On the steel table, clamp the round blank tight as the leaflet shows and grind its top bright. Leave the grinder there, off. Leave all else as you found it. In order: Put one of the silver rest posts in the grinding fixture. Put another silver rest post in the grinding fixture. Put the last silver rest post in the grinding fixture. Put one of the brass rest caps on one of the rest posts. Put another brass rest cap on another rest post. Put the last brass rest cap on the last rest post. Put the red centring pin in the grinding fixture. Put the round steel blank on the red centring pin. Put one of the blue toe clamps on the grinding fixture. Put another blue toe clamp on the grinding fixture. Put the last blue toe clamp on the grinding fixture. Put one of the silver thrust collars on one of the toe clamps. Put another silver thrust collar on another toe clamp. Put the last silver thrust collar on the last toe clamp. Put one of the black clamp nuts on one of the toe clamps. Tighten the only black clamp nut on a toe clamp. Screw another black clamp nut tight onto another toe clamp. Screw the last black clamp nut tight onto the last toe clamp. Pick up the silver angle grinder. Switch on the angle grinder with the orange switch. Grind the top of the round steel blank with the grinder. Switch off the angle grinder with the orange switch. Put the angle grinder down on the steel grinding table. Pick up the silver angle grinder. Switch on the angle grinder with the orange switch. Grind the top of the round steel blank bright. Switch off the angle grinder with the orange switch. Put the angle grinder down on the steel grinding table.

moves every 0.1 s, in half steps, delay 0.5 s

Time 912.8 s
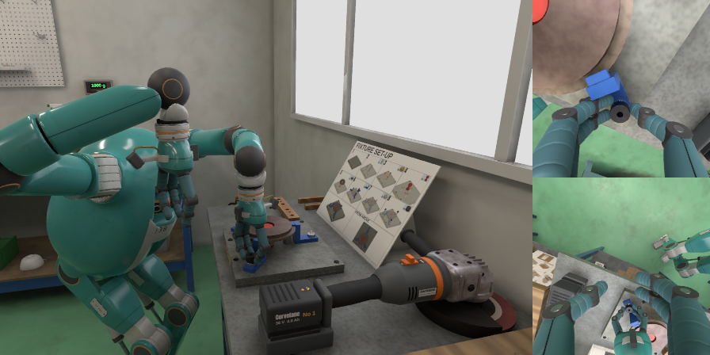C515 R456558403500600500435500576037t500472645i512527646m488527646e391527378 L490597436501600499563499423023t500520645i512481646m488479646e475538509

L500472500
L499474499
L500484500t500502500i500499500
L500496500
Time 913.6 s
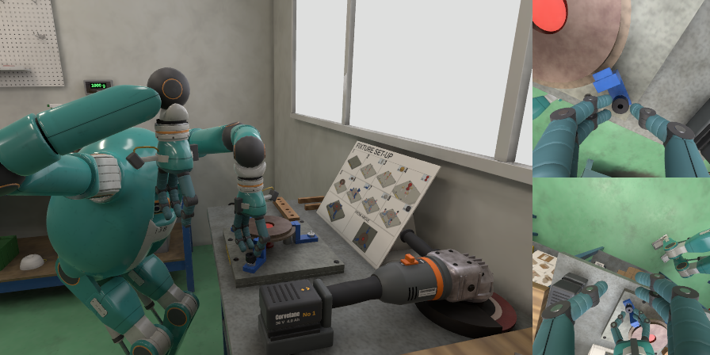C515 R456558403500600500435500576037t500472645i512527646m488527646e391527378 L489591436501600499564499423024t500521645i512480646m488479646e474536509

L496500498 B500498503
L493500498500502500500 B501496506
L490500498500504500500 B502494508
L490500498500504500500 B502493510
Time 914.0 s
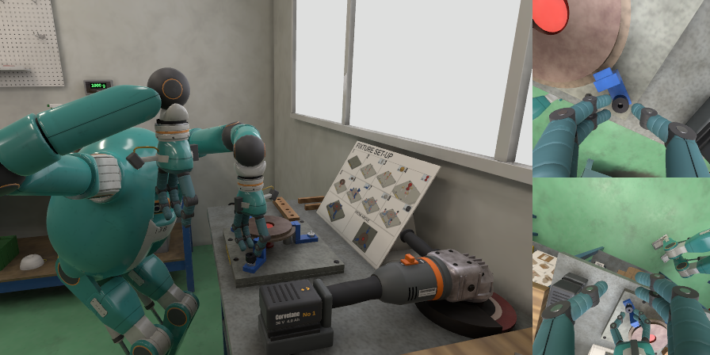C515 R456558403500600500435500576037t500472645i512527646m488527646e391527378 L489591436501600499564499423027t500523645i512479646m488478646e474536509

L489500500500506500500 B502492513
L483500500500506500500 B502490515
L482500498500506500500 B502489516
L480500497500508500500 B502488518
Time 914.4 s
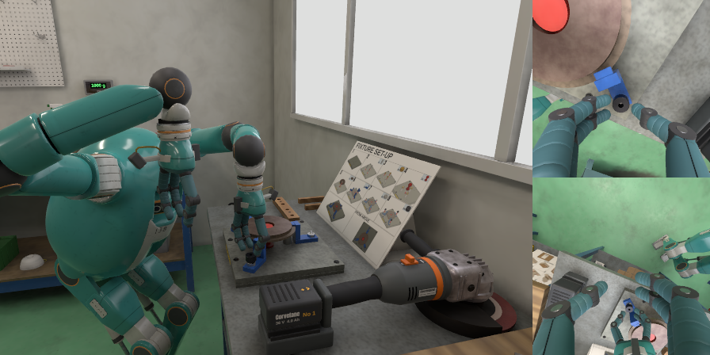C515 R457558403500600500434500575037t500472645i512527646m488527646e392527377 L489591436501600499563499422027t500523645i512478646m488478646e474535509

L479500498500508500500 B503487520
L477500499500508500500 B504486521
L479500498501508501500 B504485522
L479500498501510501500 B503484522
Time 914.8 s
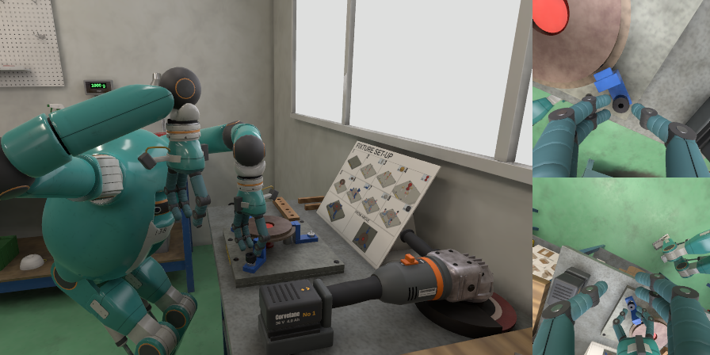C515 R462558402500600500431500572037t500472645i512527646m488527646e399527373 L489591436501600499563499422028t500523645i512478646m488478646e475535509

L473500498500510500500 B503484523
L473500498500508500500 B503484523
L476500498500508500500 B504485523
L476500498500510500500 B504485523
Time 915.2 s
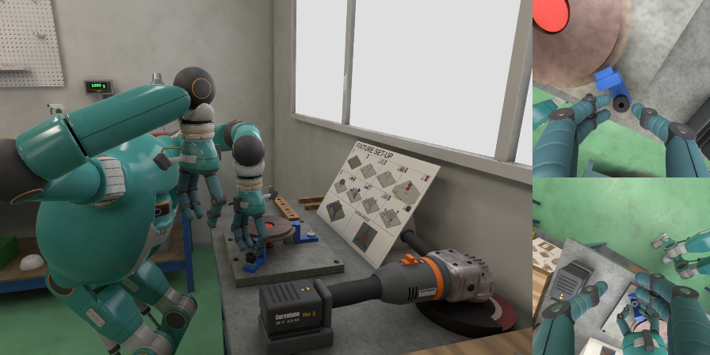C515 R469558401500600500426500568037t500472645i512527646m488527646e408527368 L489591436501600500563499422028t500523645i512478646m488478646e475534509

L477500499500510500500 B504485523
L477500499500510500500 B503485522
L477500499500508500500 B503486521
L479500498500508500500 B503487519
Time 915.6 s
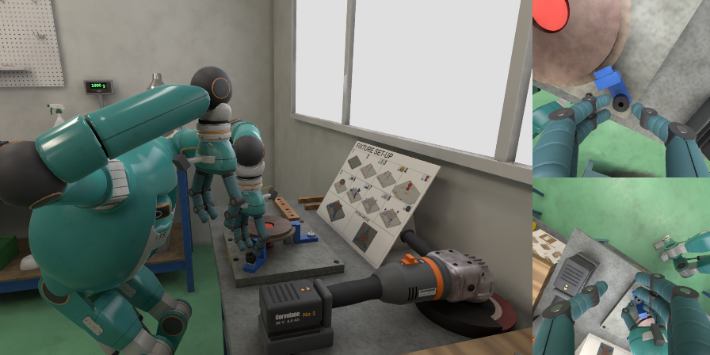C515 R476558400500600500422500563037t500472645i512527646m488527646e416527364 L489591436501600500563499422028t500523645i512478646m488478646e475533509

L482500498501508501500 B503488518
L483500500501506501500 B502489517
L483500500500506500500 B502490515
L486500500 B502491512
